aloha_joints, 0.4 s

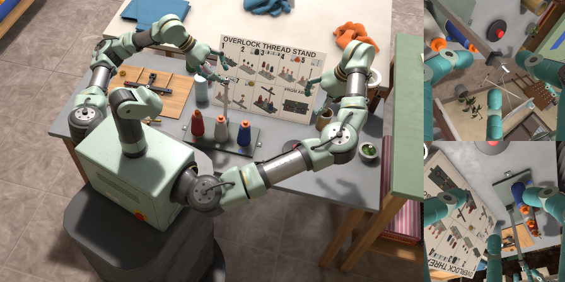R joints 111 43 -98 63 -105 122 20, 569 -312 304, -5 29 -96, -78 59 22, 67, tips 0 -41 147, 36 21 147, -36 21 147. L joints 79 36 -55 110 -116 91 29, 510 41 291, 22 -65 -73, 92 -11 38, 51, tips 0 34 147, 29 -17 146, -29 -17 147. Torso joints 286. Base. Camera -373 -507 1321, 49 32 -81, 54 -84 -1
[1.371, 0.636, -0.955, 1.928, -2.030, 1.585, 0.512, 0.36, 0.000, 0.034, 0.147, 0.029, -0.017, 0.146, -0.029, -0.017, 0.147, 1.929, 0.755, -1.704, 1.104, -1.828, 2.130, 0.341, 0.47, 0.000, -0.041, 0.147, 0.036, 0.021, 0.147, -0.036, 0.021, 0.147, 0.286, 0.000, 0.000, 0.000]

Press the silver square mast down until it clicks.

[1.650, 0.492, -1.189, 1.732, -2.024, 1.834, 0.265, 0.36, 0.000, 0.034, 0.147, 0.029, -0.017, 0.146, -0.029, -0.016, 0.147, 1.929, 0.756, -1.704, 1.104, -1.828, 2.130, 0.341, 0.47, 0.000, -0.041, 0.147, 0.036, 0.021, 0.147, -0.036, 0.021, 0.147, 0.286, 0.000, 0.000, 0.000]
